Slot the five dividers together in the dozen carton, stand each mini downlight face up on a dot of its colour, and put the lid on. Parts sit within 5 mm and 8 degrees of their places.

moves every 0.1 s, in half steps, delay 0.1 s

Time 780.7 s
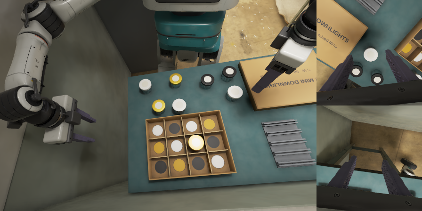C566 R416625279500600500491500600063e398566351 L564612313500600500436500423080e634547339

L464592529e477506464
L470586523
L480574518
L488556510
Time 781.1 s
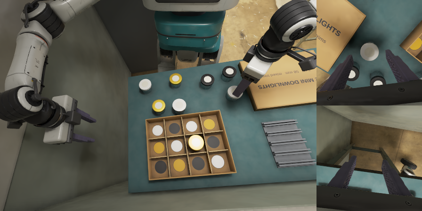C566 R416625279500600500491500600063e398566351 L556632318501600500436500423080e628548331

L494538504
L498520502
hold
L500500500
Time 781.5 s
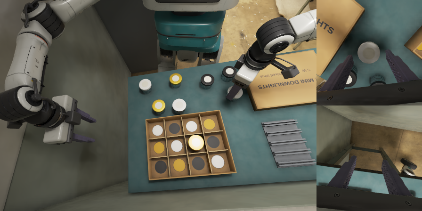C566 R416625279500600500491500600063e398566351 L555641320500600500436500423080e626551327

hold
hold
hold
L504484496
L510466490
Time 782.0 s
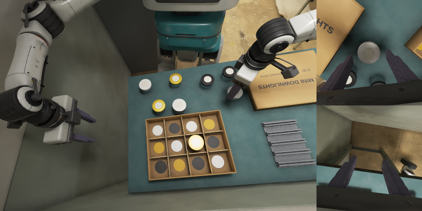C566 R416625279500600500491500600063e398566352 L555640320500600500436500423080e626551327

L518448486
L524430482e529484538
L530414475e525484540
L532406473e523488536
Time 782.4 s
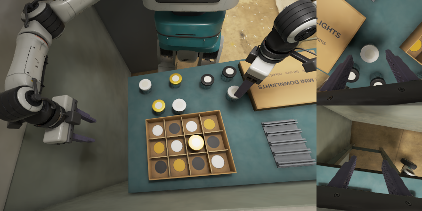C566 R416625279500600500491500600063e398566352 L559627316500600500436499423080e631549333

L530412475e514488526
L526424480e508488518
L520444484e502490510
L512464490
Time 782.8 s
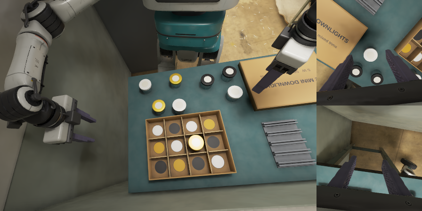C566 R416625279500600500491500600063e398566352 L565609311499600500436499423080e635546340

L506482494
hold
hold
hold
hold
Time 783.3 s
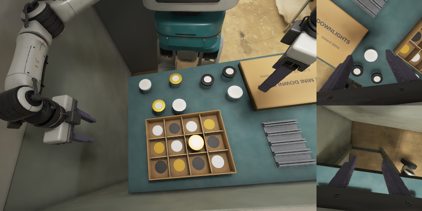C566 R416625279500600500491500600063e398566352 L566606310500600500436500423080e635546341

L494516506
L486534512
L478554518
L470570525
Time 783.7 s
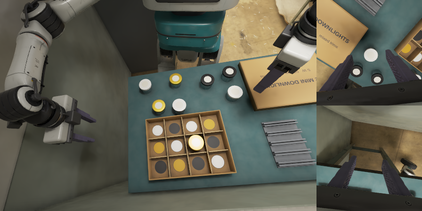C566 R416625279500600500491500600063e398566352 L564611312500600500436500423080e634546340

L464584529e481506470
L464592529e475504464
L470586525e475508464
L480574518e477512468
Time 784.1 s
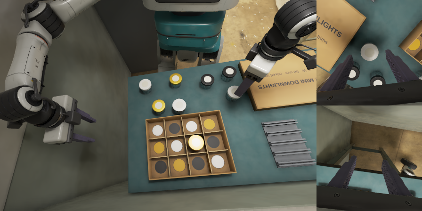C566 R416625279500600500491500600063e398566352 L557630318501600500436500423080e630547333

L488556510e488514478
L494538506e498520488
L498518502e498518494
hold
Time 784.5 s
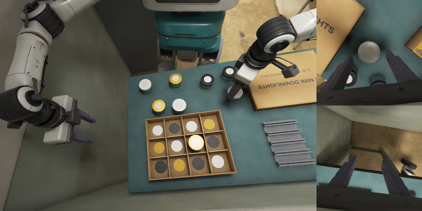C566 R416625279500600500491500600063e398566351 L555641320500600500436500423080e626550327

L500500498
hold
hold
hold
L506484496
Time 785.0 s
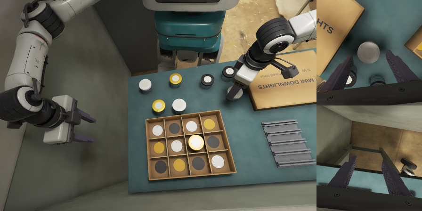C566 R416625279500600500491500600063e398566352 L555641320500600500436500423080e626551327

L512468492
L518448486
L522430482502500500500
L528414476
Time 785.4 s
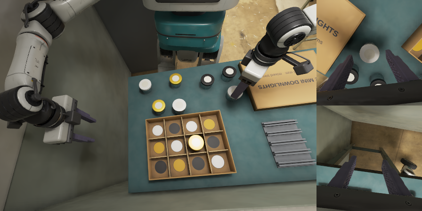C566 R416625279500600500491500600063e398566352 L558632317500600500436500423080e629550331

L532406473e523484536
L530412475e514482528
L526424480e510486520
L520444484
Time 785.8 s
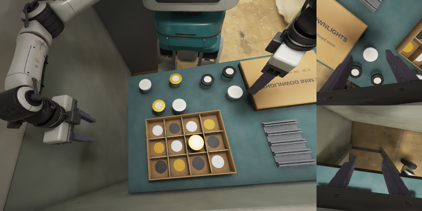C566 R416625279500600500491500600063e398566352 L564613312499600501436500423080e634548338

L512464490
L506482494
hold
hold
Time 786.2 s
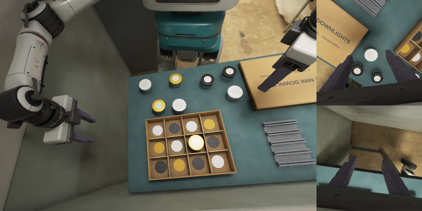C566 R416625279500600500491500600063e398566352 L566606310500600501436500423080e635546340

hold
L494516506
L486534512
L476554518
L470570525
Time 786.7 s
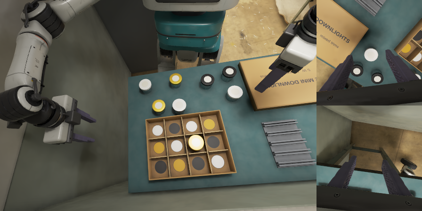C566 R416625279500600500491500600063e398566352 L565609311500600501436501423080e634547339

L466584529e484504474
L466590529e475504466
L470586525e475510464
L478574518
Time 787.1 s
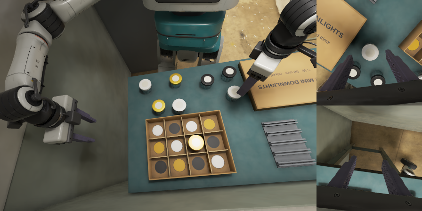C566 R416625279500600500491500600063e398566351 L558627317501600501436501423080e630548333

L488556510
L494538504
L498520500
L500506500
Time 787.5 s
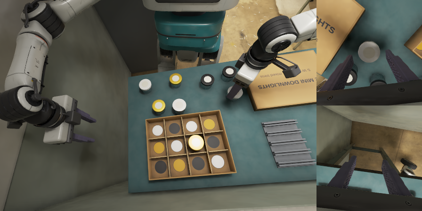C566 R416625279500600500491500600063e398566351 L555640320500600501436501423080e626551327

hold
hold
L504484496
L510466492
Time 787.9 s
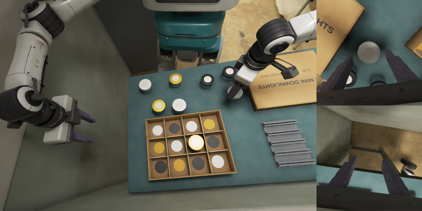C566 R416625279500600500491500600063e398566351 L555641320500600501436501423080e626551327

L518446484
L524430480
L530414475e527482540
L532406473
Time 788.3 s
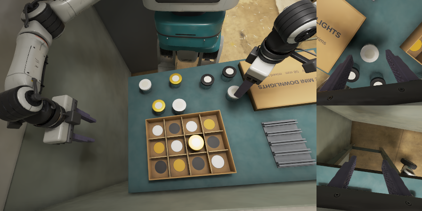C566 R416625279500600500491500600063e398566352 L559627316500600501436500423080e631550333

L530412475
L526426480
L520446484
L512464490
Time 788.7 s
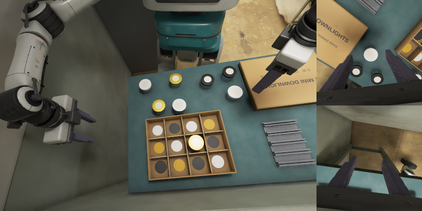C566 R416625279500600500491500600063e398566352 L565609311499600501436500423080e635547339

L506482496
L502494498
hold
L500502500498500500500
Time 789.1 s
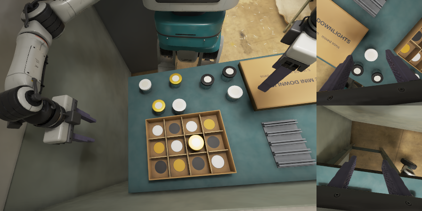C566 R416625279500600500491500600063e398566352 L566606310500600501436500423080e635547340

L500502500
hold
L498502500
L494514504
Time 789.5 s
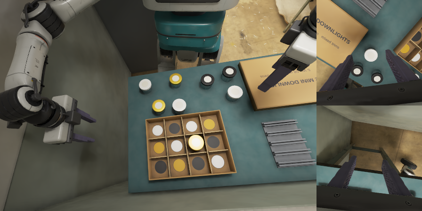C566 R416625279500600500491500600063e398566352 L566606310500600500436500423080e635547340

L486532510
L478552518e492500488
L470570525e486498480
L466584529
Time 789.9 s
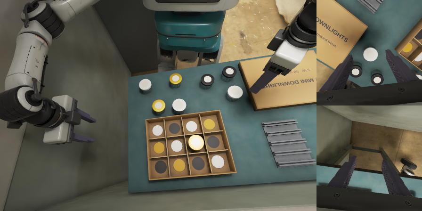C566 R416625279500600500491500600063e398566352 L563615313500600500436500423080e634547339

L467592531
L470586525
L478574518
L488556510e482508478
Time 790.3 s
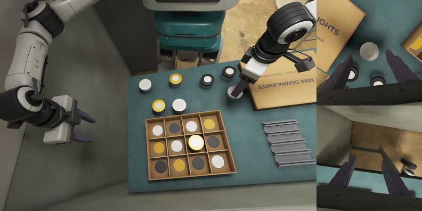C566 R416625279500600500491500600063e398566352 L556634319500600500436500423080e629549331

L494538504e490504488
L498518500
hold
L500500500
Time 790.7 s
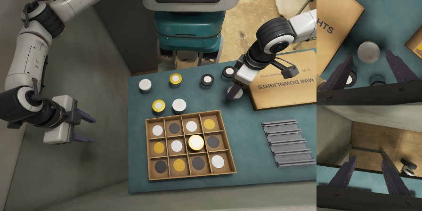C566 R416625279500600500491500600063e398566352 L555641320500600500436500423080e626551327

hold
L500498500
L506484496
L512468492
L518448486
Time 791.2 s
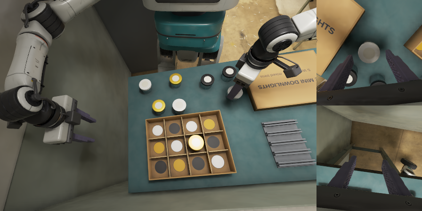C566 R416625279500600500491500600063e398566352 L556638319500600500436500423080e627550328

L524430480
L528414476
L532406473
L530412475e510482526
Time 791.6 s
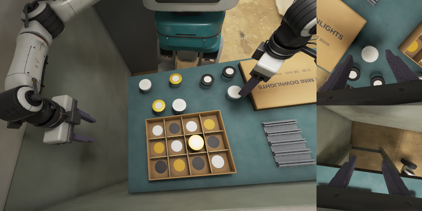C566 R416625279500600500491500600063e398566351 L561622315499600500436499423080e633549336

L524424480
L518444484
L514464490
L508484496
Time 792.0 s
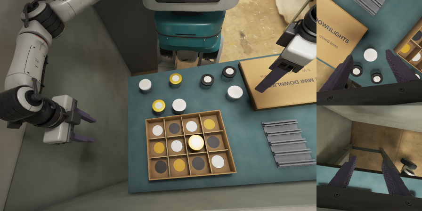C566 R416625279500600500491500600063e398566352 L566607311499600500436499423080e635546340

L502494498
hold
hold
L494516504
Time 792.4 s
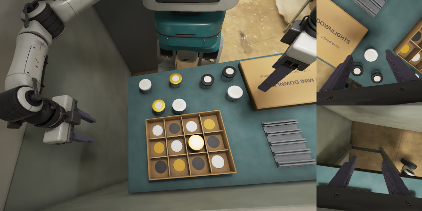C566 R416625279500600500491500600063e398566352 L566606310500600500436500423080e635546341

L486534510
L478554518
L470570525
L466586529e480500472
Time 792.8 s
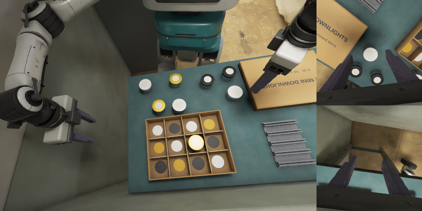C566 R416625279500600500491500600063e398566352 L563615313500600500436500423080e634547339

L464592529e473502464
L470586525500500500500e471510460
L480574518e475516466
L488556510e486514478
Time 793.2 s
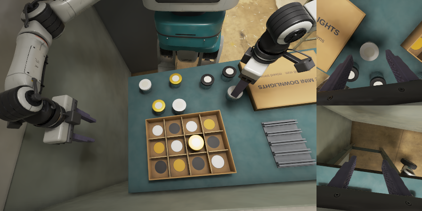C566 R416625279500600500491500600063e398566352 L556634319501600500436501423080e628548331

L494538506
L498520502
hold
hold
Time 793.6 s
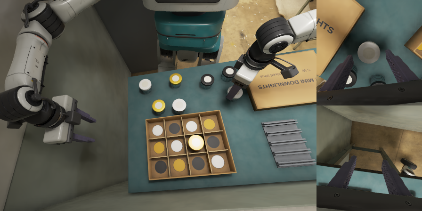C566 R416625279500600500491500600063e398566351 L555641320500600500436500423080e626550327

hold
L506484496
L510466490
L518446484
L524430482
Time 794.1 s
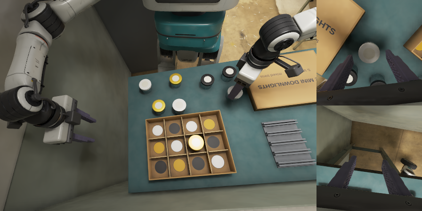C566 R416625279500600500491500600063e398566351 L556637319500600500436500423080e628550329

L528414478
L532406473e521484536
L530412475e514484528
L526426480e506486518
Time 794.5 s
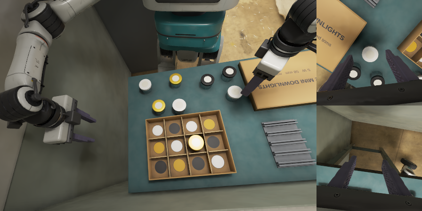C566 R416625279500600500491500600063e398566351 L562619314500600500436500423080e633548337

L520446484
L512464488
L506482494
hold
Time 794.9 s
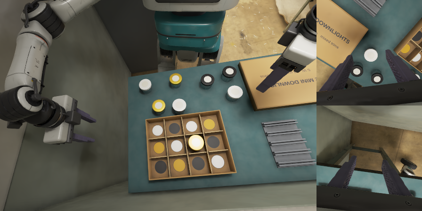C566 R416625279500600500491500600063e398566352 L566606310500600500436500423080e635546340

L500500500
hold
L498504502
L494516506
L488532510
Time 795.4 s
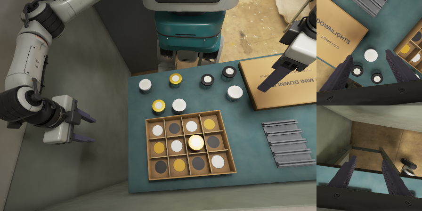C566 R416625279500600500491500600063e398566352 L566606310500600500436500423080e635546340

L478552516
L470570525
L466584529e482504472
L465590531e475504464
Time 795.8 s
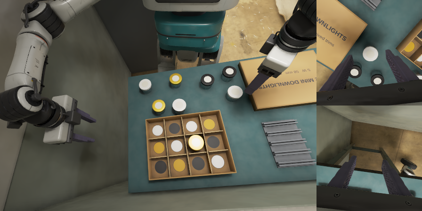C566 R416625279500600500491500600063e398566352 L561619315501600500436500423080e633547337

L470586525e477508464
L478574518
L488556510
L494538504
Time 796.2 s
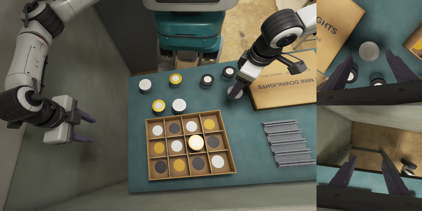C566 R416625279500600500491500600063e398566351 L555637320501600500436501423080e627548329

L498520500
L500506500
hold
hold
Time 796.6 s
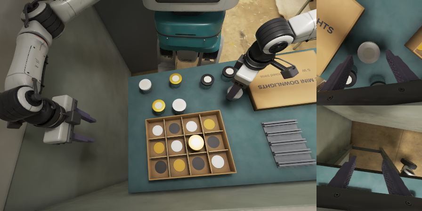C566 R416625279500600500491500600063e398566351 L555641320500600500436500423080e626550327

L504484494
L510466490
L518446486
L524430482
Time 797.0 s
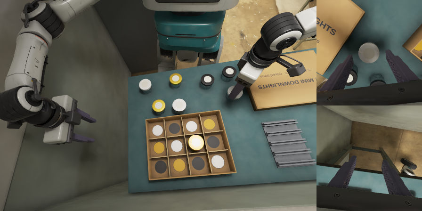C566 R416625279500600500491500600063e398566352 L556636318500600500436500423080e628550329

L530414475e527484540
L532406473e523484538
L530412475e514488528
L526426480e508490518
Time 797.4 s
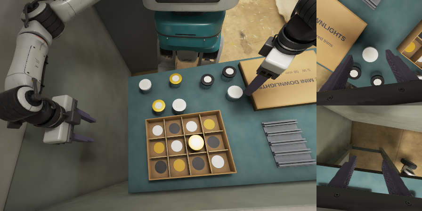C566 R416625279500600500491500600063e398566352 L563617313499600500436499423080e634547337

L518446484e504490510
L512464490e500492504
L506482494e500494502
L502494498
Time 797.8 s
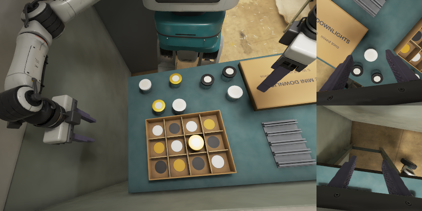C566 R416625279500600500491500600063e398566352 L566606310500600500436500423080e635546341

hold
hold
L494516504
L486534510
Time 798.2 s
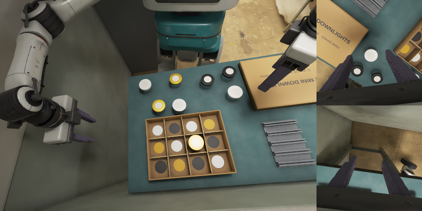C566 R416625279500600500491500600063e398566352 L566606310500600500436500423080e635545340

L478554518
L470570525
L466586529
L464592529e477506464
